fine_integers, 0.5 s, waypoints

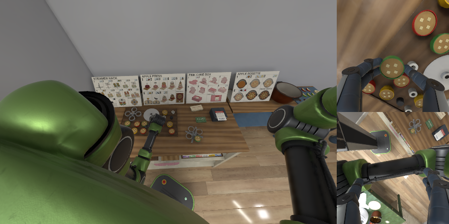R 273 -202 1500, 0 0 -100, 100 0 0, 126, tips 0 -75 146, 12 74 147, -12 74 147. L 403 363 872, 0 0 -100, 40 92 0, 43, tips 0 30 145, 12 -30 147, -12 -30 146. Base. Head 33 54. Camera 94 40 1706, 49 32 -81, 54 -84 0
27346,-20232,150018,-22209,-22211,28,12610,0,-7484,14560,1151,7361,14675,-1151,7361,14675,40327,36339,87196,6461,30718,3,4275,0,2975,14502,1151,-3012,14667,-1152,-3008,14648,0,0,0,5757,9424

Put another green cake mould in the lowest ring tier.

27399,-20274,150001,-22207,-22215,19,12610,0,-7483,14560,1151,7361,14675,-1151,7360,14675,51429,19281,92916,7431,30536,-96,2816,0,1795,14199,1151,-1939,14465,-1152,-1936,14445,-1,-1,-3,5751,9422
